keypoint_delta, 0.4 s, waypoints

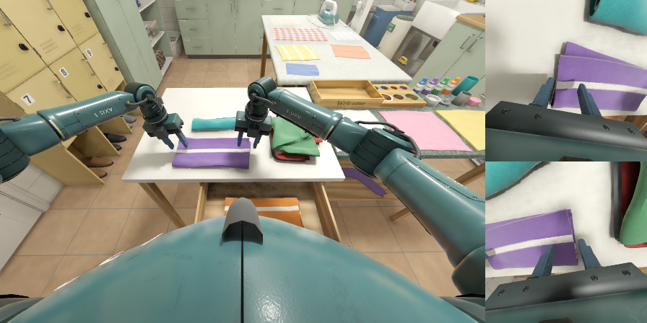R 17 457 444, -17 99 4, 99 17 -2, 46. L -236 470 452, 20 98 5, 98 -20 -2, 46. Base. Head 0 52. Camera 1335, 0 78 62, 100 0 0

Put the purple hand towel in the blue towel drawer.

R501537501493498500502501500 L505522501495502499494499499 B500500500
